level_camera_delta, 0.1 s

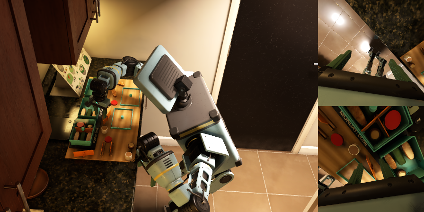R -252 1356 1394, 0 100 0, -90 0 44, 47. L 17 1238 906, 0 100 0, -50 0 86, 110. Base. Camera 1446, 4 67 74, 100 -6 0

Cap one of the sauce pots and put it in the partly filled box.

R523500444500478500504 L500500500 B500500500
